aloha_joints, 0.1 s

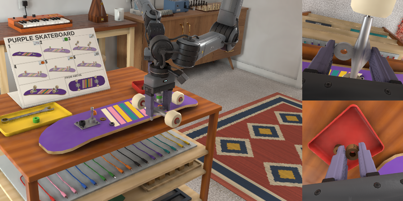R joints -26 51 -65 120 13 -64 16, 33 -191 817, 0 0 -100, -73 69 0, 24. L joints -5 -9 15 103 -52 -100 -54, 380 235 891, 0 0 -100, 100 2 0, 64. Torso joints 663. Base. Camera 1129 1054 1411, -60 -69 -40, -76 64 4
[-0.080, -0.156, 0.262, 1.795, -0.900, -1.741, -0.938, 0.68, -0.446, 0.886, -1.139, 2.094, 0.235, -1.125, 0.277, 0.25, 0.663, 0.000, 0.000, 0.000]

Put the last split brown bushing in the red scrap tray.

[-0.079, -0.158, 0.264, 1.798, -0.900, -1.743, -0.940, 0.57, -0.440, 0.831, -1.116, 1.978, 0.184, -1.060, 0.295, 0.00, 0.663, 0.000, 0.000, 0.000]
